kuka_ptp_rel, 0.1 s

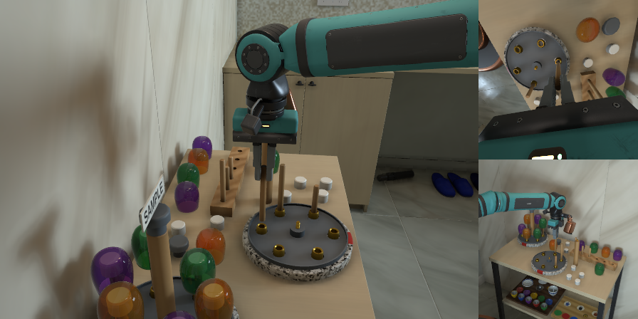R joints 27 1 100 0 78 67, 602 -276 939, 0 0 -100, 100 -6 0, 10. Camera 620 372 1316, 4 -88 -47, -100 -4 0

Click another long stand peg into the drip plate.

GRIP(0.0)
